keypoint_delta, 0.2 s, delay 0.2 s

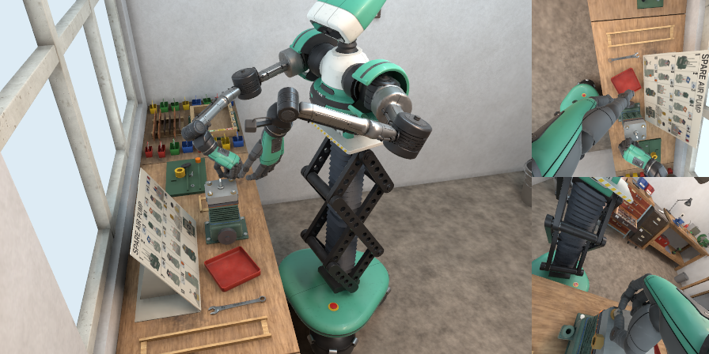R -152 859 1262, 0 100 -1, 99 0 -12, 2, tips 18 34 106, 19 58 107, 6 44 64, -10 42 57, -22 41 52. L -76 606 1010, -64 41 65, -24 -91 34, 10, tips 69 -88 87, 29 -109 120, 5 -116 127, -18 -110 121, -41 -93 104. Base. Camera 1057, -2 56 83, 100 4 0

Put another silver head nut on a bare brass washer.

R497502501508500508493500493t501508497i501492497m500501499r500500500l500500499 L499500500501504499499496502t499501500i500500500m500500500r500500500l500500500 B500500500
